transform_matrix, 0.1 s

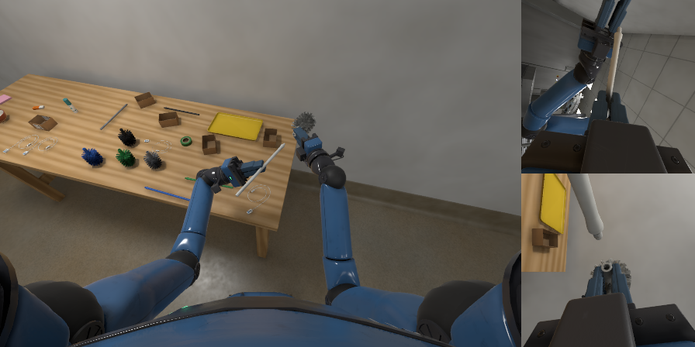R 644 -134 1189, 94 31 -13, 8 16 98, 15. L 507 -1 1178, -8 -89 45, 28 42 86, 9. Base. Head 0 55. Camera 103 1 1716, 57 0 -82, 0 -100 0
right matrix: -0.328 0.083 0.941 0.644 0.937 0.158 0.312 -0.134 -0.123 0.984 -0.130 1.189; gripper: 0.015
left matrix: 0.955 0.283 -0.083 0.507 -0.200 0.416 -0.887 -0.001 -0.217 0.864 0.455 1.178; gripper: 0.009
base: 0.000 0.000 0.000
head: -0.002 0.960

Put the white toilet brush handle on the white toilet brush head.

right matrix: -0.327 0.082 0.941 0.644 0.937 0.158 0.312 -0.135 -0.123 0.984 -0.129 1.190; gripper: 0.000
left matrix: 0.955 0.283 -0.083 0.507 -0.200 0.416 -0.887 -0.001 -0.217 0.864 0.454 1.178; gripper: 0.000
base: 0.010 0.056 0.029
head: -0.003 0.960
